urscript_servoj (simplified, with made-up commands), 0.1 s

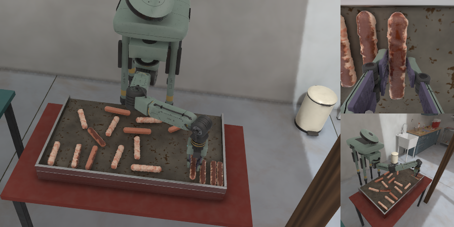R joints 7 108 -88 67 107 -99 61, 767 285 54, -1 0 -100, 0 -100 0, 28. Torso joints 568. Base. Camera 1789 153 1284, -74 0 -68, -8 99 9
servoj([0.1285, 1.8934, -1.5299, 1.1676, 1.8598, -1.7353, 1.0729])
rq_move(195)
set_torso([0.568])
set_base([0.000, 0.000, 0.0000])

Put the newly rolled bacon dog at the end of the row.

servoj([0.1123, 1.8577, -1.5456, 1.1639, 1.8278, -1.7072, 1.0753])
rq_move(200)
set_base([0.000, 0.000, -0.0002])
